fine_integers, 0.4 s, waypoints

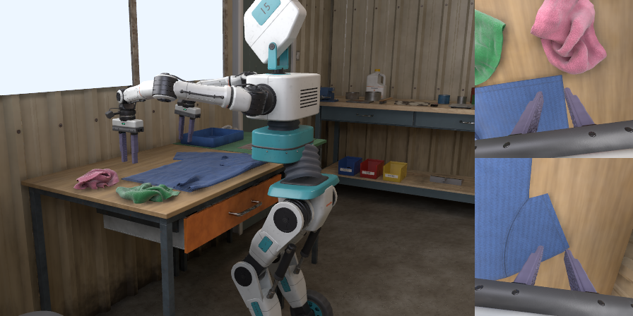R 665 -150 886, 14 0 -99, 99 1 14, 46. L 566 346 882, 0 0 -100, 100 1 0, 46. Base. Camera -787 1701 1303, 51 -83 -22, -85 -52 0
66513,-15021,88620,21442,21556,1498,4571,56592,34616,88239,22146,22262,-29,4633,0,0,0

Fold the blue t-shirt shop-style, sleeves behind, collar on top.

66531,-15016,88595,21443,21559,1495,4571,56614,34613,88219,22149,22263,-32,4633,775,0,0
